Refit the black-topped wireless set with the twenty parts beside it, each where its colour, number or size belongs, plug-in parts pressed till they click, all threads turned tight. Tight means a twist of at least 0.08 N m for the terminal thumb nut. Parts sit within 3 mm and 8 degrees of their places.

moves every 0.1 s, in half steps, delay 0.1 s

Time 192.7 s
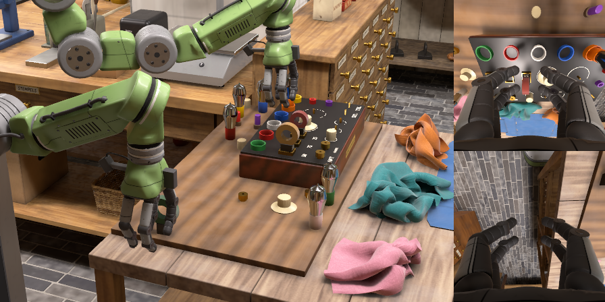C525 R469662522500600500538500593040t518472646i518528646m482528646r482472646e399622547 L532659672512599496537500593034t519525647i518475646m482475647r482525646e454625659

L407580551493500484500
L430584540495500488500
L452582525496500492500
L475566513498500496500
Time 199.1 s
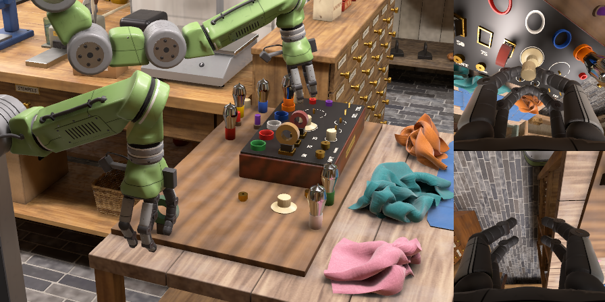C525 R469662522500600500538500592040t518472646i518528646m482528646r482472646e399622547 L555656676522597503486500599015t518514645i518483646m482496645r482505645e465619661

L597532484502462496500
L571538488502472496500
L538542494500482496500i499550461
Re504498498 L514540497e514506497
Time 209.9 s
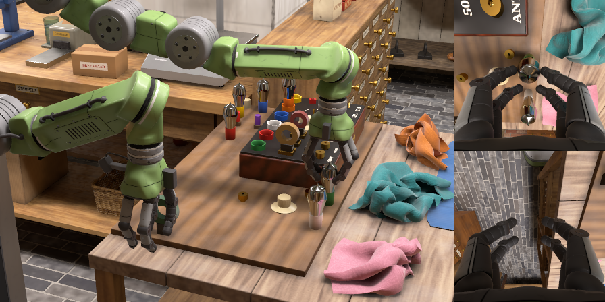C525 R469662521500600500538500592040t518472646i518528646m482528646r482472646e399622547 L558675605500600500593500463037t518525647i518472647m482483647r482519646e483607626

Lm500505500r500496500
Lm500505500r500496500
Lm500505500r500496500
Lm500505500r500496500
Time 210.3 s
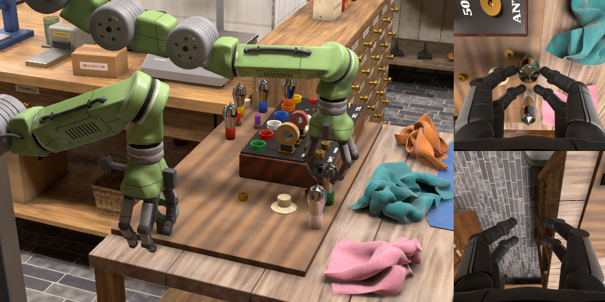C525 R469662521500600500538500592040t518472646i518528646m482528646r482472646e399622547 L558675605500600500593500463037t518525647i518472647m482488647r482515646e483607626

Lm500505500r500496500
Lm500505500r500495500
Lm500505500r500495500
Lr500495500
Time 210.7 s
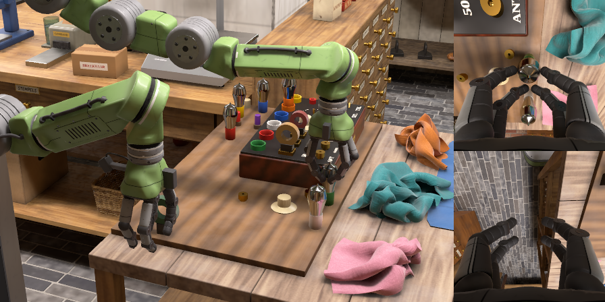C525 R469662521500600500538500592040t518472646i518528646m482528646r482472646e399622547 L558675605500600500593500463037t518525647i518472647m482494647r482510647e483607626

Lr500495500
Lt501492498i500511498m500511495r500490496
Lt501476490i500533487m500531479r500470481
Lt500463481i500549471m500546460r500456462
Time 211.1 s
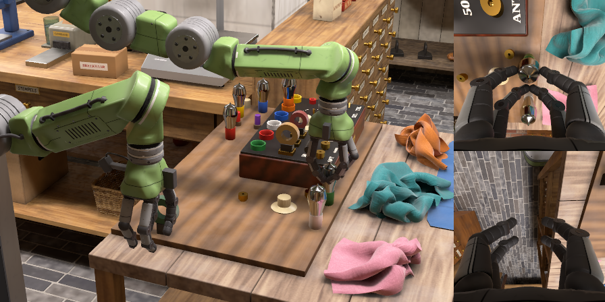C525 R469662521500600500538500592040t518472646i518528646m482528646r482472646e399622547 L558675605500600500593500463032t519523646i518475646m482496646r482506646e483607626

L494494502t500461476i500553464m500548453r500453455
L492480502500498500500t500461477r500453456
L486464503500492500500i500553464m500548454
L469452510498478500500e473532508
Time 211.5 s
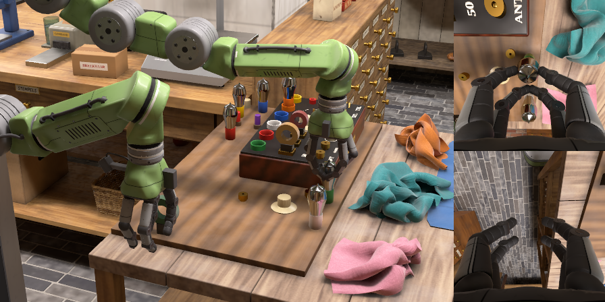C525 R469663521500600500538500592040t518472646i518528646m482528646r482472646e399622547 L557673605500600500593500464030t519521645i518475646m482497646r482505645e483608626

Re504500498 L447446521500460500500e459550514
L424442536500438500500
L411442549500420500500
L410448563500410502500
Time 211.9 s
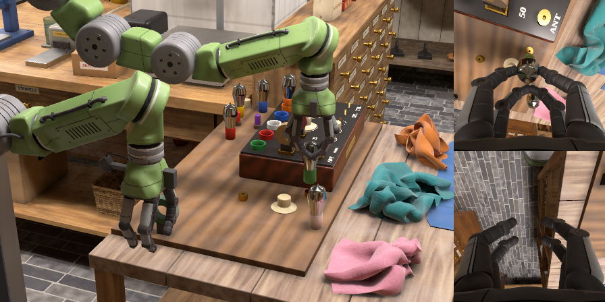C525 R469663521500600500538500592040t518472646i518528646m482528646r482472646e399622547 L544661611502600500600498505030t519521645i518475646m482497646r482506645e470619631

L420452573500406504500
L431458584500406504500
L442462593500406504500
L459470592500414504500
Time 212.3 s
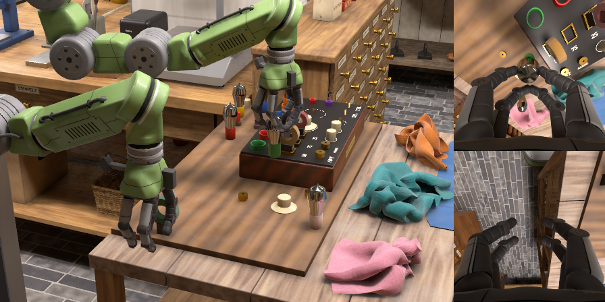C525 R469662521500600500538500592040t518472646i518528646m482528646r482472646e399622547 L529652627502600500576499565030t519521645i518475646m482497646r482506645e457615640

L471478586500426502500
L482490571500442502500
L489502553500456502500
L494514532502476502500
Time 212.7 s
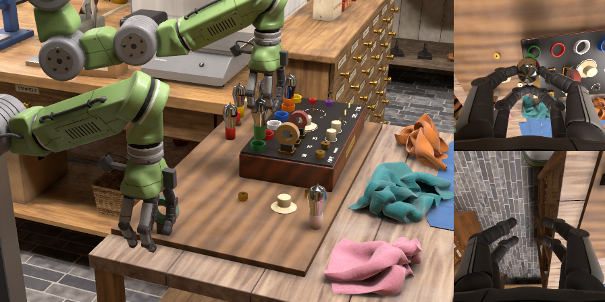C525 R469662522500600500538500592040t518472646i518528646m482528646r482472646e399622547 L525649642501600499541500591030t519521645i518475646m482497646r482506645e452611647

L495520514502490502500
L496514504t499463478i501554463
hold
Li501554463
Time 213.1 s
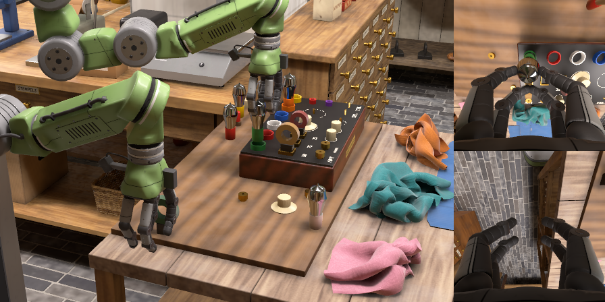C525 R469663521500600500538500592040t518472646i518528646m482528646r482472646e399622547 L525653644500600500537500593030t518521645i518475646m482497646r482506645e451613647

Li501553463
Li501553463
Li501553463
L500498498
hold
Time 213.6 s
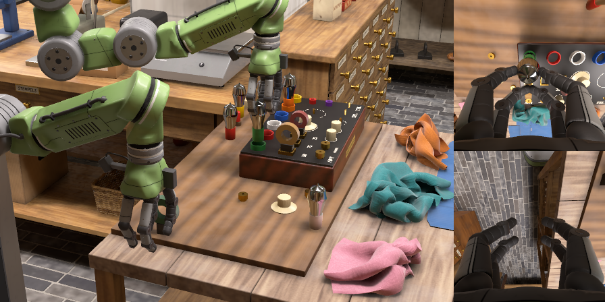C525 R469662521500600500538500592040t518472646i518528646m482528646r482472646e399622547 L525653644500600500537500593030t517521645i518475646m482497646r482506645e451613647

L500498498
hold
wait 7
L496498504
L496500506498500502500
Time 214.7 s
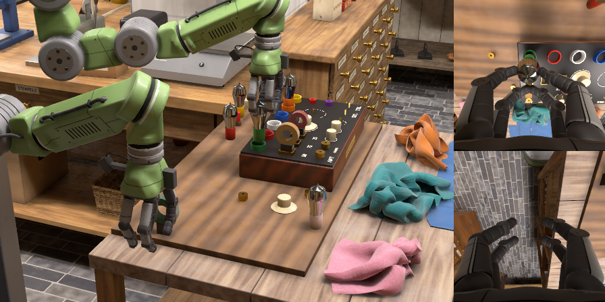C525 R469662521500600500538500592040t518472646i518528646m482528646r482472646e399622547 L525653644500600500537500593030t517521645i518475646m482497646r482506645e452613647

hold
L498502502
L496508500
L496512500
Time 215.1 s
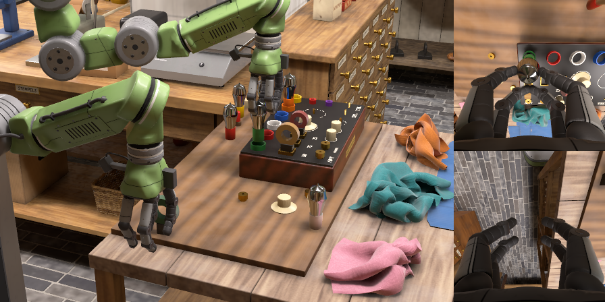C525 R469662521500600500538500592040t518472646i518528646m482528646r482472646e399622547 L525653645499600499537501593030t517521645i518475646m482497646r482506645e452613648

L496518500
L498522500
L498526500
L498528500
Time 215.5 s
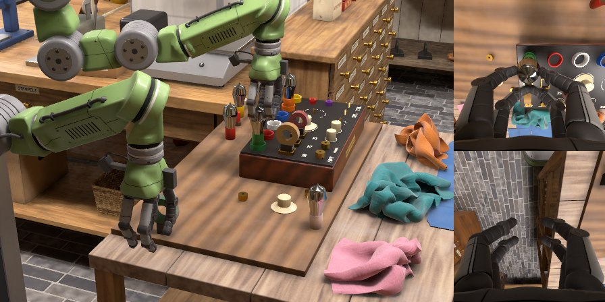C525 R469662521500600500538500592040t518472646i518528646m482528646r482472646e399622547 L525658645499600499537501593030t517521645i518475646m482497646r482506645e451616648

L496528500
L496536500t501462478i500553465
L498536500
L498532500
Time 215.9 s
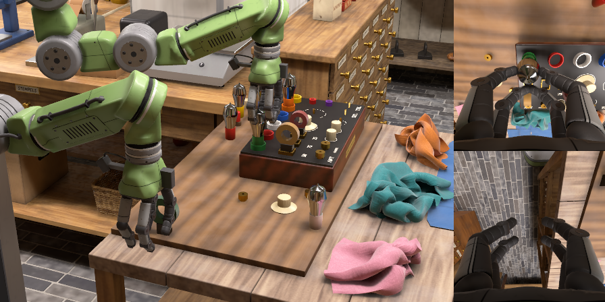C525 R468662521500600500538500592040t518472646i518528646m482528646r482472646e400622547 L525658645500600500537500593030t518521645i518475645m482497646r482506645e452617647

L496520500
L496506500
L496496500
L494490500
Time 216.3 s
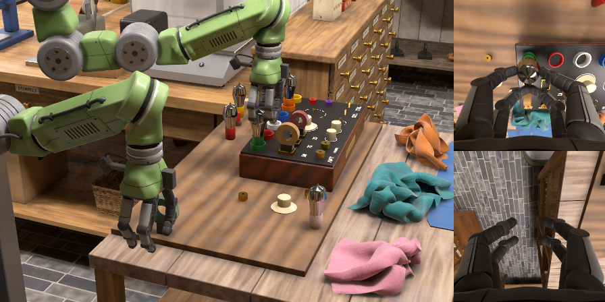C525 R469663521500600500538500592040t518472646i518528646m482528646r482472646e400622547 L525658645499600500537501593030t518521645i518475645m482497646r482506645e452616647

L494488500
hold
hold
hold
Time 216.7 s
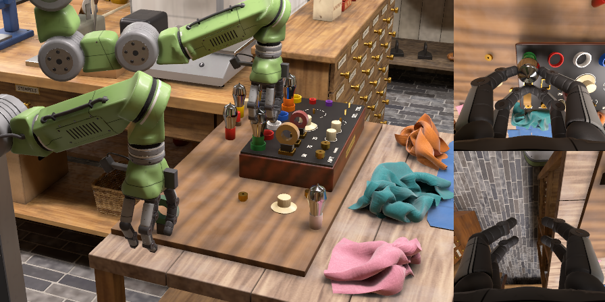C525 R469663522500600500538500592040t518472646i518528646m482528646r482472646e399622547 L525658645499600499537501593030t518521645i518475645m482497646r482506645e451616647

hold
Lt500479491i500531487m500529481r500472482
Lt500501500i500501500m500501500r500499500
Li500499500m500499500r500501500
Lt500501500i500499500m500499500r500501500
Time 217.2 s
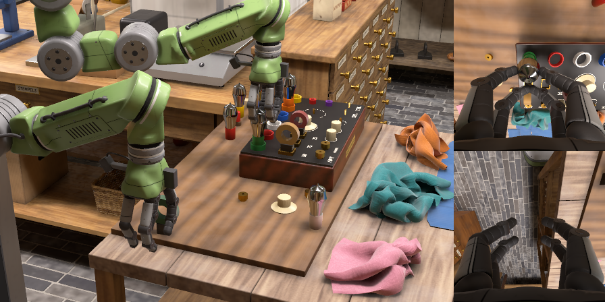C525 R469662522500600500538500592040t518472646i518528646m482528646r482472646e399622547 L525657645499600499537501593033t518523646i518474646m482496647r482507646e451616648

Lt500501499i500499499m500499499r500501499
Lt500502500i500498500m500499499r500501499
Lt500510500i500491500m500488500r500512500
Lt500511501i500491501m500481500r500520501
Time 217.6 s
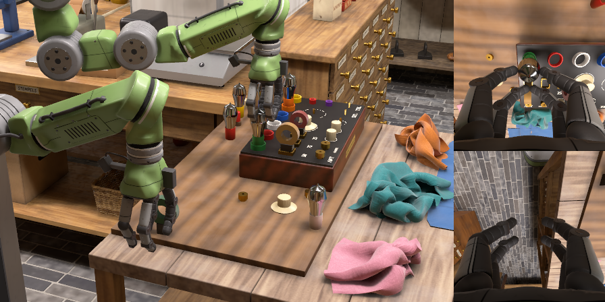C525 R469662521500600500538500592040t518472646i518528646m482528646r482472646e399622547 L525657645499600499537501593036t518524645i518472646m482493646r482509645e451615648

Lt500508501i500494501m500478501r500519501
Lt500501501i500499501
L496488500t500498500i500502500
L496472500t500496500i500504500
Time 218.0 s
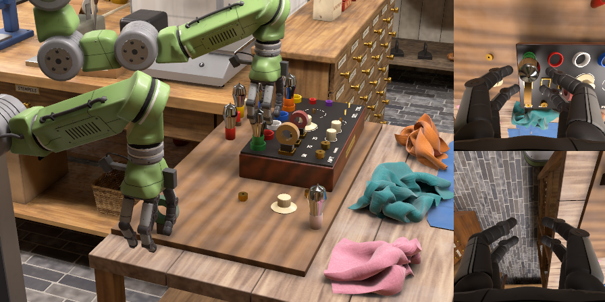C525 R469662521500600500538500592040t518472646i518528646m482528646r482472646e399622547 L525657645499600499537501593052t518533646i518465647m482472647r482529647e451615647

L498460496i500504500
L499458488
L498462468
L495472442500498500500
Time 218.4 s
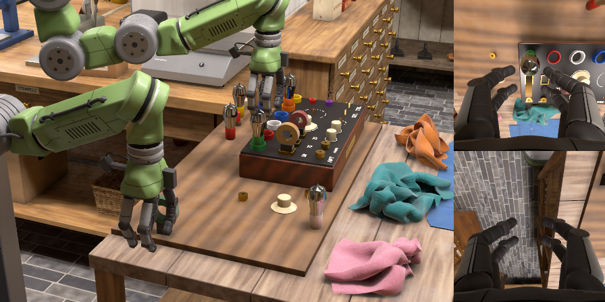C525 R469662521500600500538500592040t518472646i518528646m482528646r482472646e399622547 L525649643499600499537501593045t518530646i518469647m482470647r482530647e452609646

L489482413t500496500i500505500m500505500r500495500
L482494391500498500500e498500458
L473506378500498498500t500496500i500505500m500505500r500495500e493510453
L461514376t500499500i500501500m500501500r500499500e483512453
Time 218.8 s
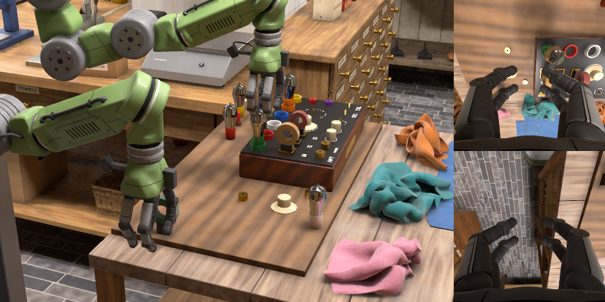C525 R469663521500600500538500592040t518472646i518528646m482528646r482472646e399622547 L523647624499600500536500593037t518526646i518473647m482474647r482526647e451608638

L449518383500498500500t500491498i500515496m500515496r500486496e472510458
L434524390498496500500t500499500i500503500m500502500r500498500
L422528401498496500500t500493498i500511497m500511497r500489497
L411530413t500502502i500495502m500495502r500505502
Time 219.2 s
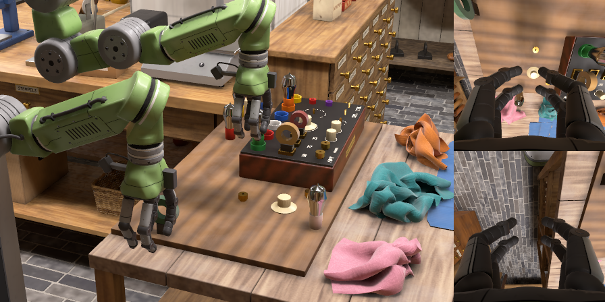C525 R469663521500600500538500592040t518472646i518528646m482528646r482472646e399622547 L512651600500600500534500594024t518522646i518481645m482482645r482519645e443611631

L400532422500498500500t500501501m500495501
L392534434
L389534445498498502500
L390534459498498502500i500499500
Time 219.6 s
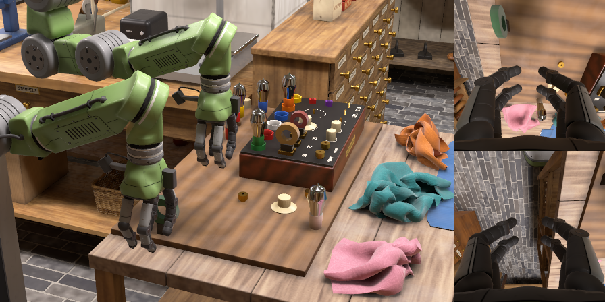C525 R469662521500600500538500592040t518472646i518528646m482528646r482472646e399622547 L494657586501600501533499595028t518522647i518478647m482478646r482522647e434616629

L399534472500498502500
L417532481
L441530488
L466528496
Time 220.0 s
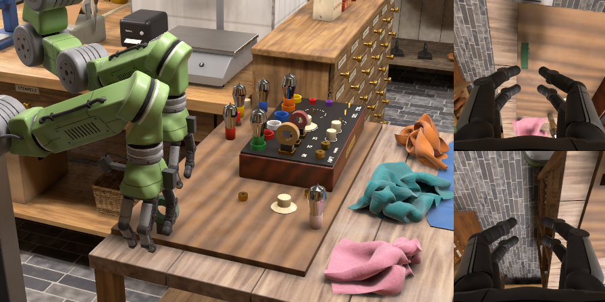C525 R469662521500600500538500592040t518472646i518528646m482528646r482472646e400622547 L473665578501600501531499595029t518522646i518477647m482477647r482523647e422625633

L484522499
Le502532498
L498502502
hold
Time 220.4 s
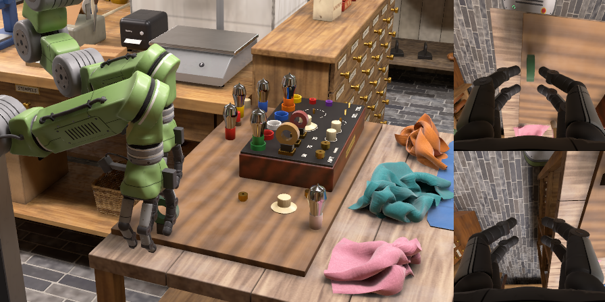C525 R469663521500600500538500592040t518472646i518528646m482528646r482472646e400622547 L470669577500600501531499595029t518522646i518477647m482477647r482523647e421627633

hold
Le502520496
Le502520496
hold
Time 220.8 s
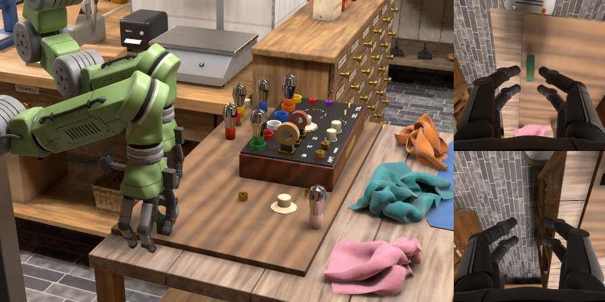C525 R469662521500600500538500592040t518472646i518528646m482528646r482472646e400622547 L470668578500600500531500595029t518522646i518477647m482477647r482523647e421629633

hold
hold
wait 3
L498506502500498500500
L498516504
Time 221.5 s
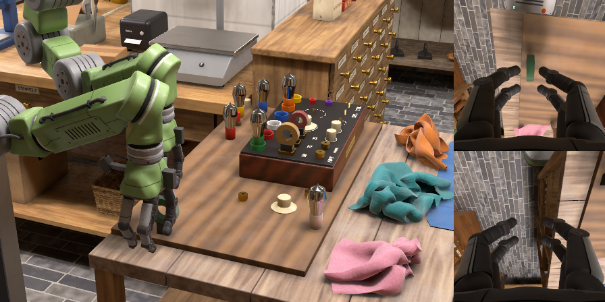C525 R469662521500600500538500592040t518472646i518528646m482528646r482472646e400622547 L470668578500600500531500595029t518522646i518477647m482477647r482523647e421629633

L498526504
L498530504
L498528504
L498524502
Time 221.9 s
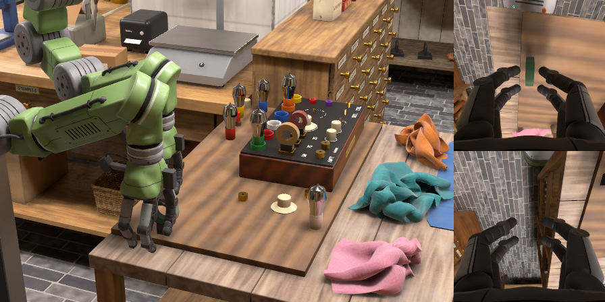C525 R469662521500600500538500592040t518472646i518528646m482528646r482472646e400622547 L469674578500600500530500595029t518522646i518477647m482477647r482523647e420633634

L498518500
L498512500t500498500i500503500m500503500r500497500
L498506502t500495500i500506500m500505500r500495500
Lr500495500
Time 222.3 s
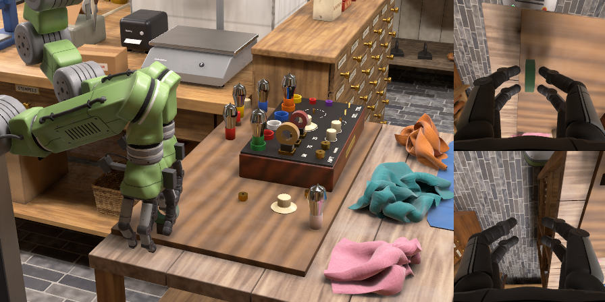C525 R469663521500600500538500592040t518472646i518528646m482528646r482472646e400622547 L469678578500600501531500595027t518521646i518478647m482478647r482522647e420635634

Lt500495500i500506500m500505500r500495500
Lt500495500i500506500m500505500r500495500
Lt500495500i500506500m500505500r500495500
Lt500495500i500506500m500505500r500495500
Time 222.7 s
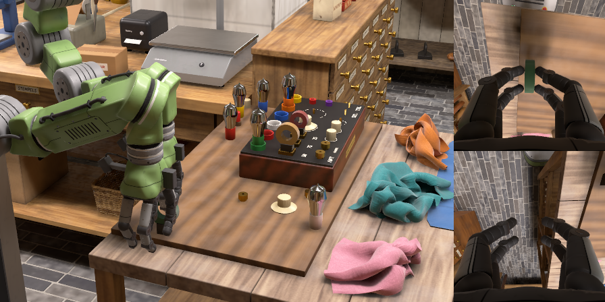C525 R469662521500600500538500592040t518472646i518528646m482528646r482472646e400622547 L469678578500600500530500595014t518515647i518485647m482484647r482516647e420635634

Lt500501500i500501499m500502500r500497500
Lt500485493i500523489m500521490r500478490
Lt500470483i500542472m500540474r500460473
L500496502t501461472i500551456m500550457r500450456
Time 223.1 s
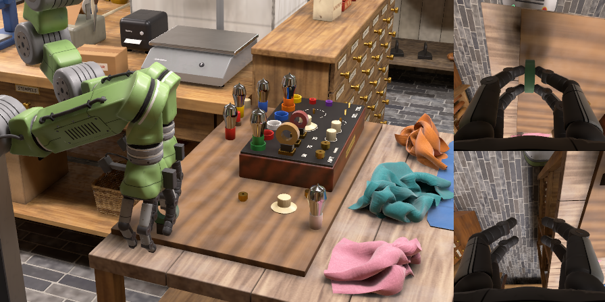C525 R469663521500600500538500592040t518472646i518528646m482528646r482472646e400622547 L469678578500600500530500595010t518514646i518487647m482486646r482513647e420635634

L502478502t501462473i500550457m500549459r500451458
L510458503r500452460
L534438508t500464475e525470483
L561428514
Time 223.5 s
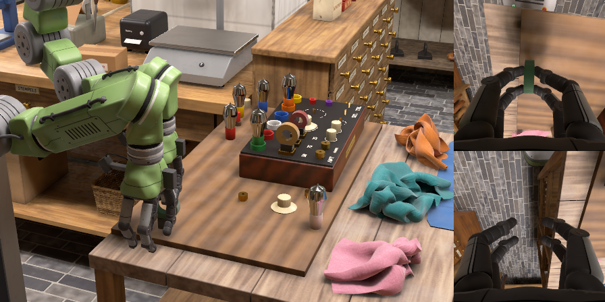C525 R469662521500600500538500592040t518472646i518528646m482528646r482472646e400622547 L471672578500600500531500595008t519512645i518487646m482487645r482512645e422631633

L589426523500502500500
L606430532
L614434543
L615438553
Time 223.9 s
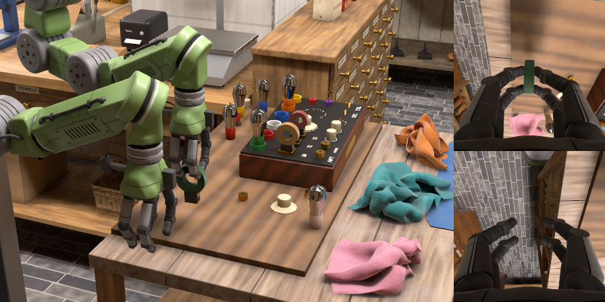C525 R469663521500600500538500592040t518472646i518528646m482528646r482472646e400622547 L490658583499600500531500595008t518512645i518487646m482487645r482512645e435620628

L611442563
L606446570500502498500
L599450582
L595452592500502496500
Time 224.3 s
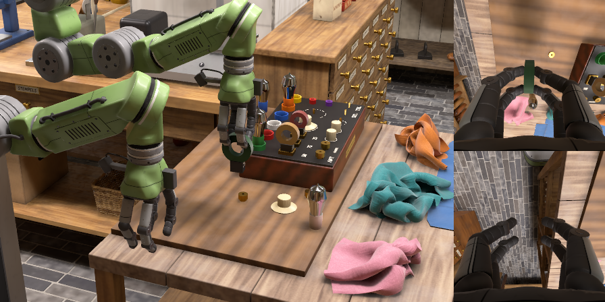C525 R469662521500600500538500592040t518472646i518528646m482528646r482472646e399622547 L513646597499600500532500595008t518512645i518487646m482487645r482512645e451609629

L586454601
L576456609500502498500
L565462616
Re504502498 L555468621e539460548
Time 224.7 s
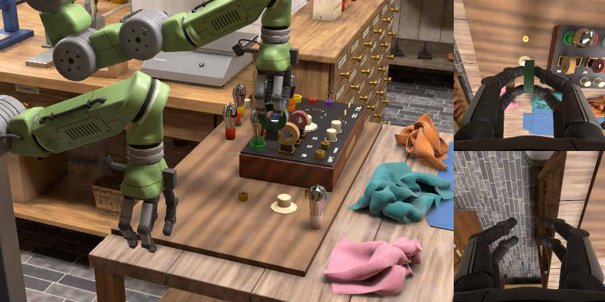C525 R469662521500600500538500592040t518472646i518528646m482528646r482472646e399622547 L531637618499600500533500594008t518512645i518487646m482487645r482512645e462601637

L545488621e533480550
Re504496500 L535508614e529506548
L522538595502502498500e518528541
L514554573e504532532
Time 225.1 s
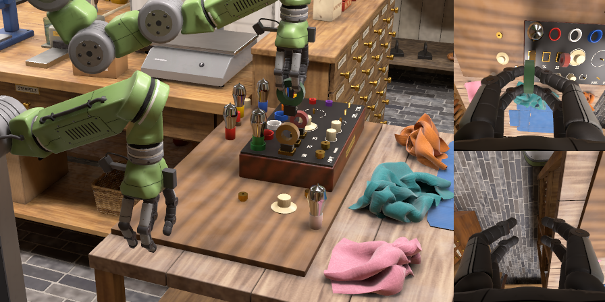C525 R469662522500600500538500593040t518472646i518528646m482528646r482472646e399622547 L540636642499600500533501594008t518512645i518487646m482487645r482512645e468600647

L507574549
L502578530
L499566512
L498548504
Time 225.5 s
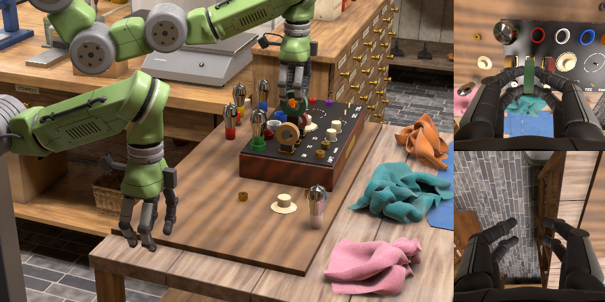C525 R469662522500600500538500592040t518472646i518528646m482528646r482472646e399622547 L542651651500600500534500594008t518512645i518487646m482487645r482512645e467610650

L498524500500500498500
hold
hold
L496496498
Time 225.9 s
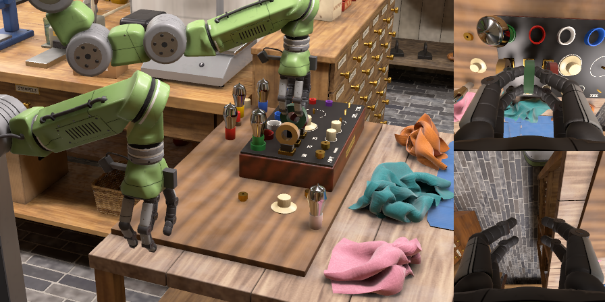C525 R469662521500600500538500592040t518472646i518528646m482528646r482472646e399622547 L542656652500600500534500594008t518512645i518487646m482487645r482512645e467612650

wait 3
Li500551456r501453461
hold
hold
L496500498498500500500
L498502498498500502500
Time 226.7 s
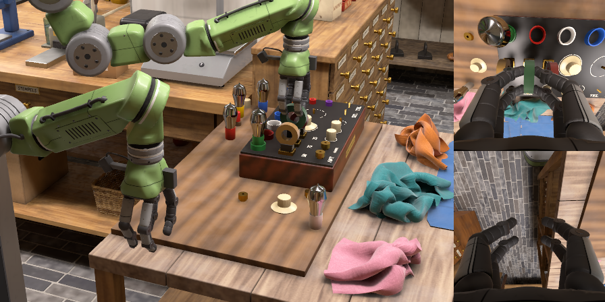C525 R469662522500600500538500592040t518472646i518528646m482528646r482472646e399622547 L542656651500600500534500594008t518512645i518487646m482487645r482512645e467612650

L498506498498500502500
L498508498
L496510500
L496506500
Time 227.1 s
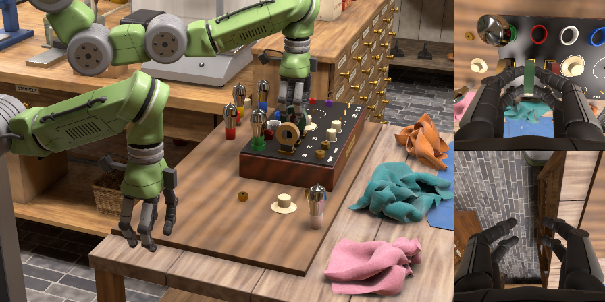C525 R469662521500600500538500592040t518472646i518528646m482528646r482472646e399622547 L542658651499600499534501594008t518512645i518487646m482487645r482512645e467612650

L496508500
L496512500
L498518500
L498522500
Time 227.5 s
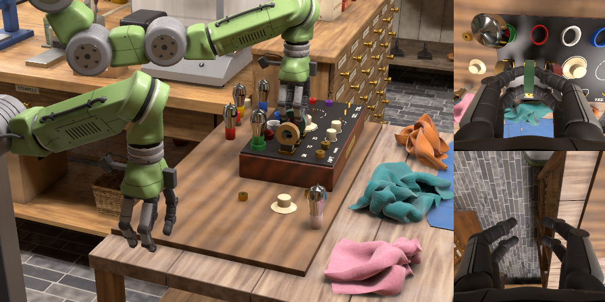C525 R469662521500600500538500592040t518472646i518528646m482528646r482472646e399622547 L542660651500600499534501594008t518512645i518487646m482487645r482512645e467614650

L496530498
L496538498
L498540500i500550458r500452460
L498536502
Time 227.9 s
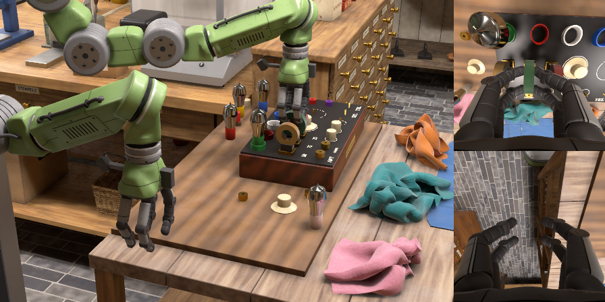C525 R468662521500600500538500592040t518472646i518528646m482528646r482472646e400622547 L542661651501600499534501594008t519512645i518487646m482487645r482512645e467615650

L498524500
L496510500
L496500500
L496492500
